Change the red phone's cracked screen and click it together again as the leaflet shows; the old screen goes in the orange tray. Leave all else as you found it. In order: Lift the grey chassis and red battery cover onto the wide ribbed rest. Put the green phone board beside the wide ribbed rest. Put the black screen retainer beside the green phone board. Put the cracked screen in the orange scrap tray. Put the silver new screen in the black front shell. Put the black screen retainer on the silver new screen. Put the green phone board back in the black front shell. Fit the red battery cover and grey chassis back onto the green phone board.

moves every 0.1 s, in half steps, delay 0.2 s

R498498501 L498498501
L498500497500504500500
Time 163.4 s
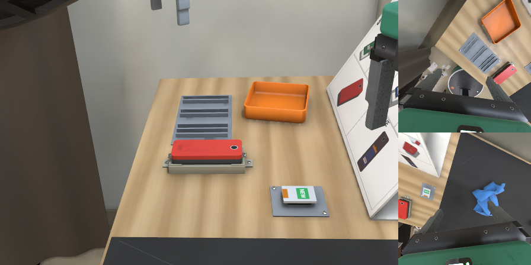C530 R547563343500600500545500411110e481494277 L482566470500600499545499411110e411531527

L500500488502512499500
R496496500 L504502476502516499500
L509504464500516500500
R497498499 L511508452500516500500
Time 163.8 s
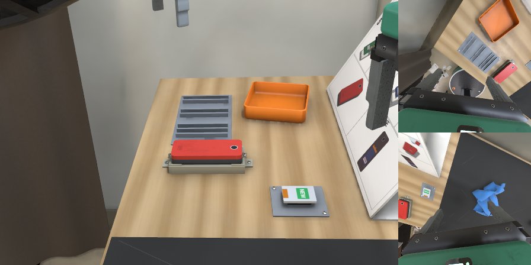C530 R547563343500600500545500411110e481494277 L483567468500600500540500408110e412531527

L513510441500518500500
L517512427500518500500
L521514415500516500500
L522520409500516500500
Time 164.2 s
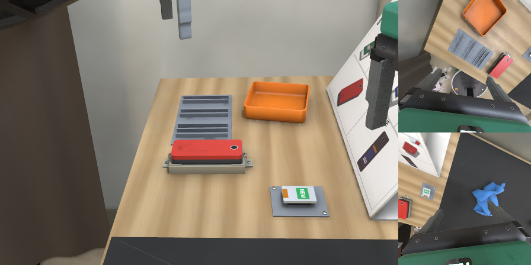C530 R547562343500600500545500411110e481494277 L486569457500600500528500404110e419531522

L522524409500516500500
L522528412499518498500
L519530416499518498500
L517532427499516498500e541510447
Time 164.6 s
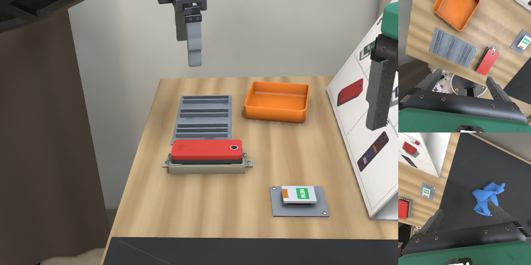C530 R547563343500600500545500411110e481494277 L491574437499600500515500401110e432532510

L514536438502516499500
L512538453500518500500
L508538467499518498500
L505534481499516498500
